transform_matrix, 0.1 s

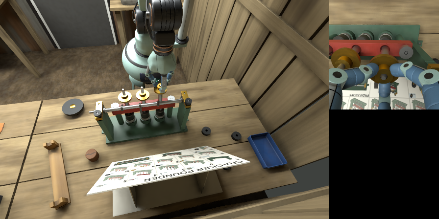R 347 -7 244, 2 -3 -100, 50 86 -2, 18, tips 0 -17 146, 14 10 145, -15 9 146. Base. Camera 754 -89 685, -55 14 -82, 19 98 4
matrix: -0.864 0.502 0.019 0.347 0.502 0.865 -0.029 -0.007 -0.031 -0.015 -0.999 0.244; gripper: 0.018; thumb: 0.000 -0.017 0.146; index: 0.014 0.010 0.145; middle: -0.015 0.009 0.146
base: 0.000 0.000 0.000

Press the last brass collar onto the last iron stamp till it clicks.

matrix: -0.864 0.502 0.020 0.347 0.502 0.865 -0.029 -0.007 -0.032 -0.015 -0.999 0.239; gripper: 0.003; thumb: 0.000 0.004 0.134; index: -0.012 -0.002 0.129; middle: 0.013 -0.008 0.125
